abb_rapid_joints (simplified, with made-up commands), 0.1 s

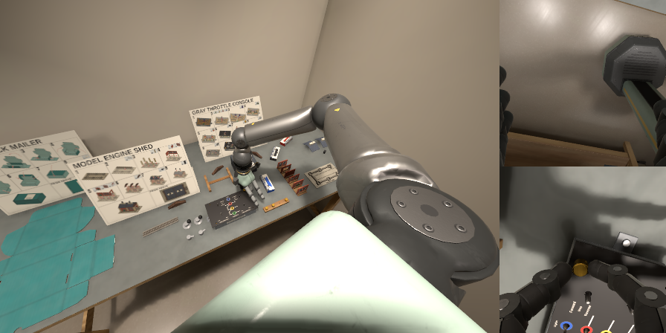R joints 84 46 -111 97 -66 -8 -53, 502 -278 58, 0 -2 -100, -98 -22 0, 14, tips 0 -19 145, 23 96 135, 0 12 147, -23 100 132. L joints 12 146 -26 128 -48 37 -146, 318 484 384, 0 0 -100, 0 -100 0, 126, tips 0 76 145, 23 -74 147, 0 -74 147, -23 -74 147. Torso joints 866. Base. Head -34 49. Camera 119 -43 740, 54 -37 -75, -57 -82 0
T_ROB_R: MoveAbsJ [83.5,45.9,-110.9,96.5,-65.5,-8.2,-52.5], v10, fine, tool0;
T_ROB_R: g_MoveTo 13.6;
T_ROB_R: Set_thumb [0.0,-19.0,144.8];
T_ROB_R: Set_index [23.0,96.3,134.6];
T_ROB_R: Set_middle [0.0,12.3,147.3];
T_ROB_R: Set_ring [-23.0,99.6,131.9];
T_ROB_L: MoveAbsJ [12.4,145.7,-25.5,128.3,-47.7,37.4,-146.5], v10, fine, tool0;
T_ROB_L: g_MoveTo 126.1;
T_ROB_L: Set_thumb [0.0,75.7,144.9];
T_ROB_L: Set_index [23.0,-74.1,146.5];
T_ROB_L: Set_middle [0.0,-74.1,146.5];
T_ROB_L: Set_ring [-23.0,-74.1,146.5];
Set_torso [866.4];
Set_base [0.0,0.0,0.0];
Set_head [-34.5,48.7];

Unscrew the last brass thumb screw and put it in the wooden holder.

T_ROB_R: MoveAbsJ [81.6,46.0,-108.0,95.6,-67.3,-8.8,-36.5], v150, fine, tool0;
T_ROB_R: g_MoveTo 0.0;
T_ROB_R: Set_thumb [0.0,-14.0,144.8];
T_ROB_R: Set_index [23.0,102.1,128.6];
T_ROB_R: Set_middle [0.0,5.3,146.3];
T_ROB_R: Set_ring [-23.0,102.4,129.5];
T_ROB_L: MoveAbsJ [12.3,145.7,-25.5,128.2,-47.7,37.4,-146.5], v10, fine, tool0;
Set_base [0.1,-0.1,0.0];
